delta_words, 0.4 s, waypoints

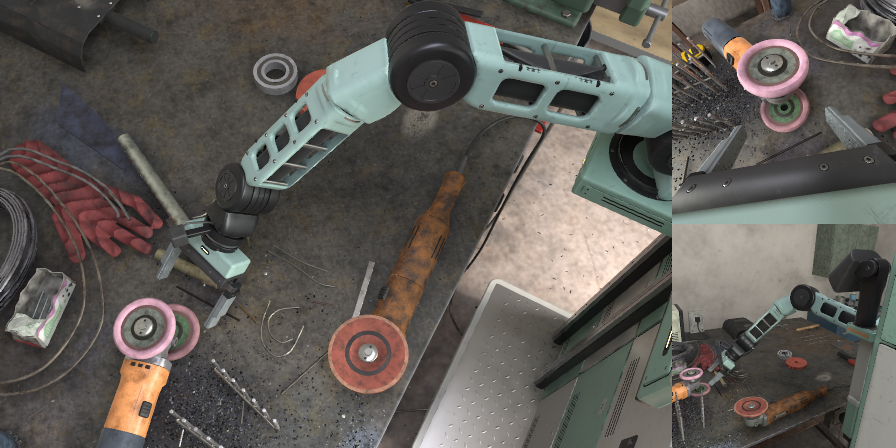R -234 1022 358, -49 71 -51, -72 0 69, 110. Camera 1096, 1 90 43, 100 -1 0

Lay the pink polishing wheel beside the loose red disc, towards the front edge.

R left 37 down 57 near 40 tipnear 1 ccw 1
